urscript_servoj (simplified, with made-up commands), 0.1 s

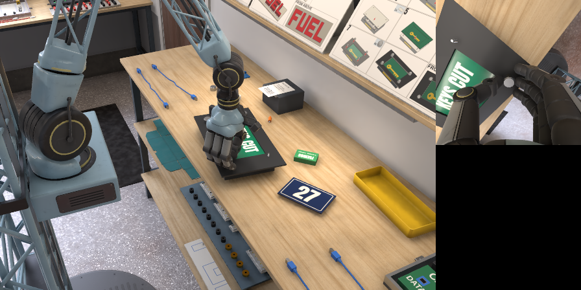R joints -21 20 -28 134 19 30 127, 507 -30 78, 0 1 -100, -87 -50 0, 23, tips 0 -23 176, 30 20 178, 0 23 178, -30 21 178. Torso joints 487. Camera 98 -1019 869, 29 77 -57, 93 -37 -2
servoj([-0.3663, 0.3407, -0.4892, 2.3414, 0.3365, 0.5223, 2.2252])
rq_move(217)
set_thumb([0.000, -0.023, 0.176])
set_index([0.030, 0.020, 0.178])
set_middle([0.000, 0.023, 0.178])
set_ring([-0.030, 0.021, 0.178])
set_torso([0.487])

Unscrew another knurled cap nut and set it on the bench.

servoj([-0.3247, 0.3334, -0.4364, 2.3423, 0.2842, 0.5123, 2.1825])
rq_move(246)
set_thumb([0.000, -0.011, 0.171])
set_index([0.030, 0.015, 0.176])
set_middle([0.000, 0.017, 0.177])
set_ring([-0.030, 0.016, 0.176])
